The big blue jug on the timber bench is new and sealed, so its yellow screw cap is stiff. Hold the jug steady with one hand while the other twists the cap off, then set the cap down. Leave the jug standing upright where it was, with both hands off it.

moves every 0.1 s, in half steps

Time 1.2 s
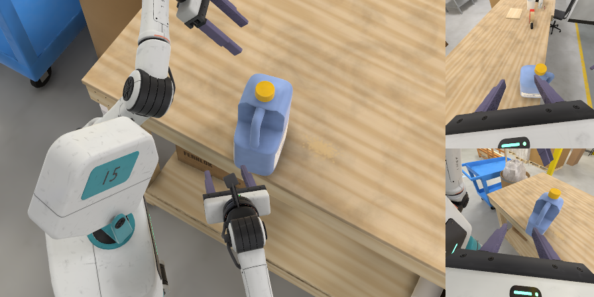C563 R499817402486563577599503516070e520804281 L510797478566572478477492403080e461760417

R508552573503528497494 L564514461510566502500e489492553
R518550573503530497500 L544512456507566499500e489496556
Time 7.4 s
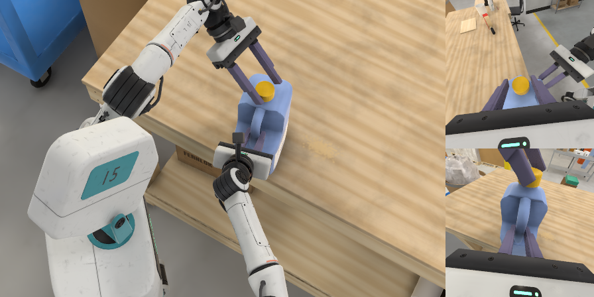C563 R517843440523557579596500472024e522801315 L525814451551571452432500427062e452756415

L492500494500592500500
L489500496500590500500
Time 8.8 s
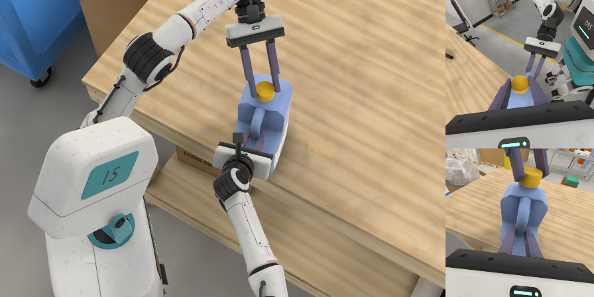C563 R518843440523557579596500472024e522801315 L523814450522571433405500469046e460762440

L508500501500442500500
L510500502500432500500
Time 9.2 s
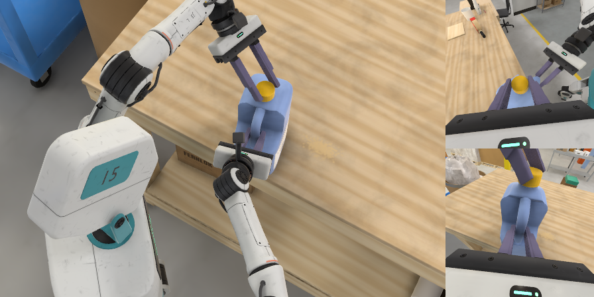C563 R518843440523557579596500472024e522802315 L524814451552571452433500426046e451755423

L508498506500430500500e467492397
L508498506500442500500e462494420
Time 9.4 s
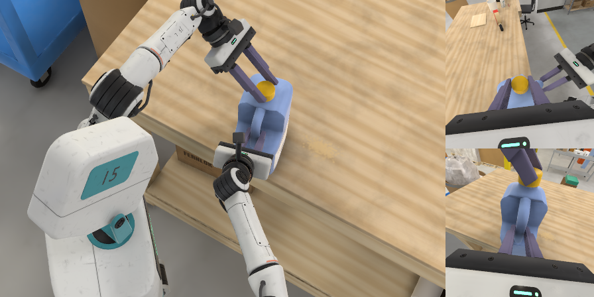C563 R518843440523557579596500472024e522802315 L524814452562571467453500411046e447754412

L505500506499464498500e469496453
L504500505500482497516e482498478
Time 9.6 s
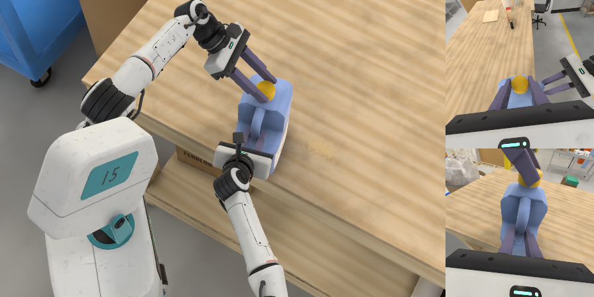C563 R518843440523557579596500472024e522801315 L524814452566571474463500407046e443754406

hold
hold
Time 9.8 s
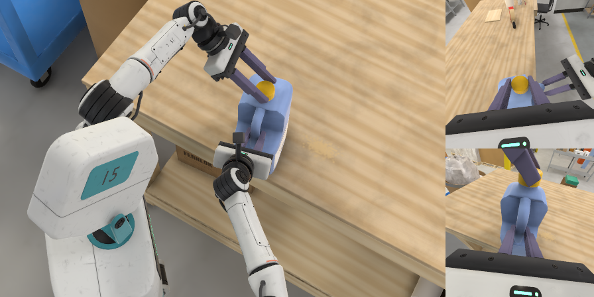C563 R518843440523557579596500472024e522801315 L524814452566571475465500406047e442754405

hold
L503500500500500500500
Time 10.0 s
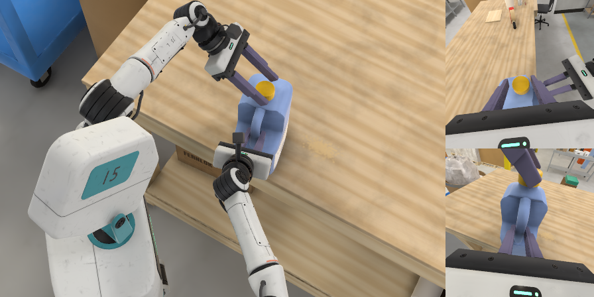C563 R518843440523557579596500472024e522801315 L525814452566571475465500406062e443753405

hold
L499500498500512500500e513502513
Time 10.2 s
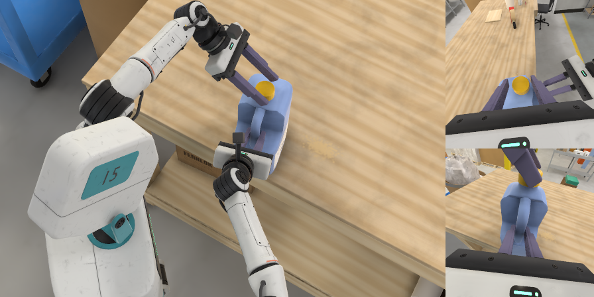C563 R518843440523557579596500472024e522801315 L525813452566571474464500407062e443754405

L497500497500536500500e540508539
L498500494500560500500e567516566
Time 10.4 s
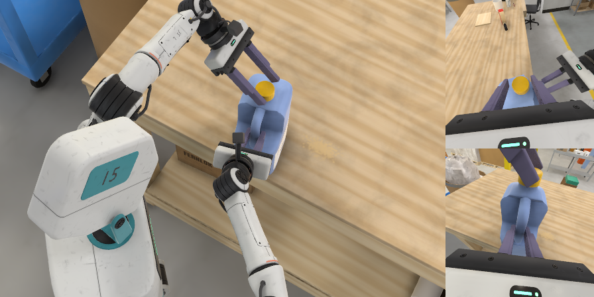C563 R517843440523557579596500472024e522801315 L525813452560571463448500414062e447754409

L496502493500580500500e567522600
L494502492500592500500e553528622
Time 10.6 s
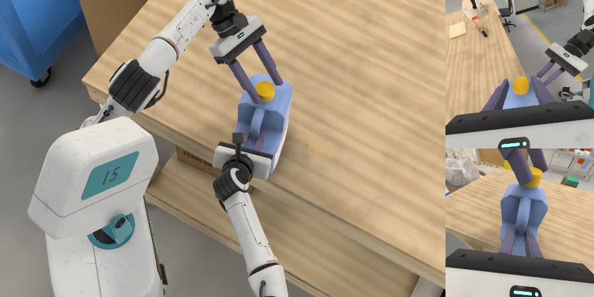C563 R517843440523557579596500472024e522801315 L524814451545571446423500436062e454757419

L491500495499594498500
L490500498499576498500
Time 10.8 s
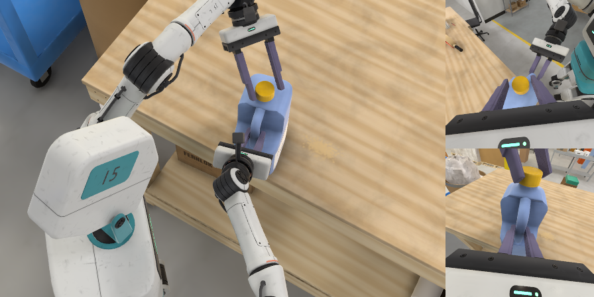C563 R517843440523557579596500472024e522801314 L523814450524571434406500466062e460761433

L494500499500546500500
L499498498500520500473
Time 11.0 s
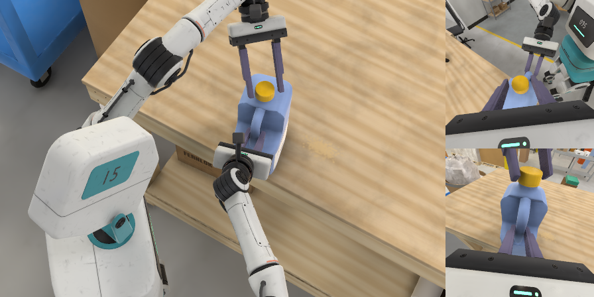C563 R517843440523557579596500472024e522801314 L523814450514571431402499479062e464765439

hold
L500500500499500498500
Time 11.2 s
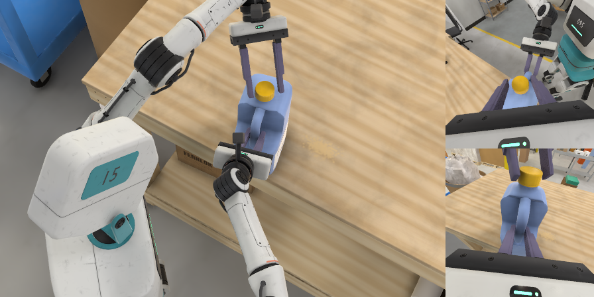C563 R517843440523557579596500472024e522801315 L523814450514571431402500480062e464766440

hold
hold
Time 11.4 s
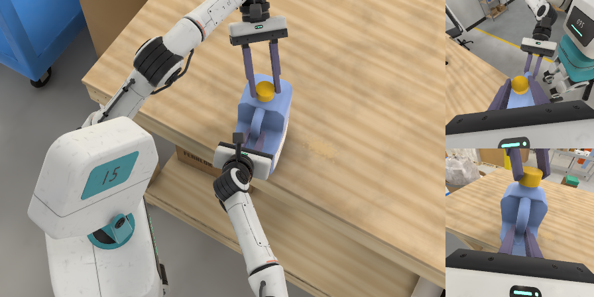C563 R517843440523557579596500472024e522801315 L522813450514571431402500480047e464765440

hold
hold
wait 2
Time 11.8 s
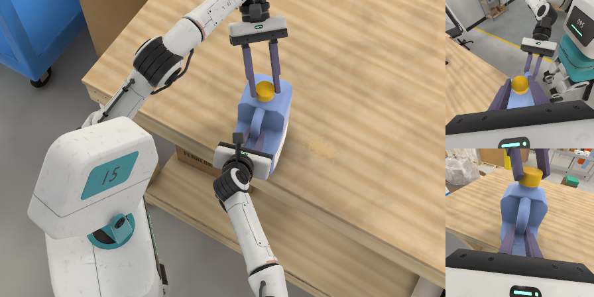C563 R517843440523557579596500472024e522801315 L522813450514571431402500480046e464765440

Le488494510
Le480490516
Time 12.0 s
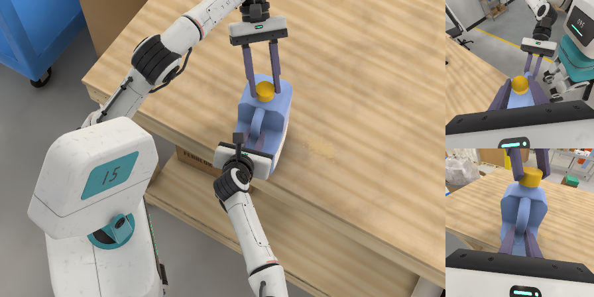C563 R517843440523557579596500472024e522801315 L522813450514571431402500480046e463765441

L501500502500496500500
L503500500500482500500
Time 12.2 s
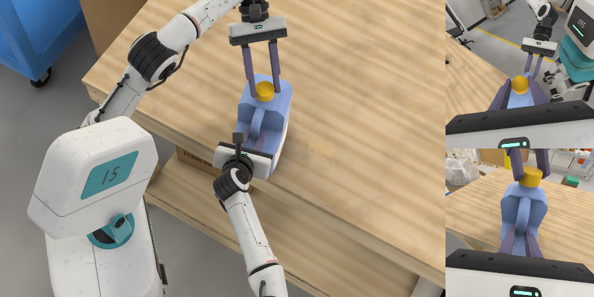C563 R517843440523557579596500472024e522801315 L523813450516570431403500477046e462764442

L506500501500464500500
L507500502500446500500
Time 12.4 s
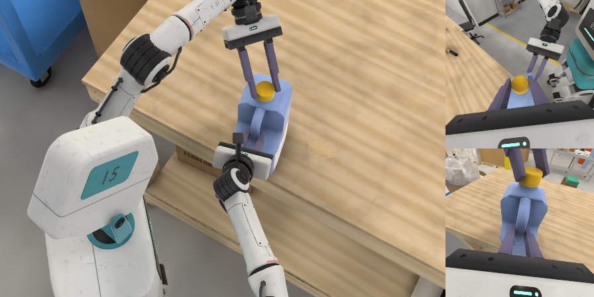C563 R517843440523557579596500472024e522801315 L523813450527570435408500462046e458761438

L508500504501436502500
L509500505501432502500
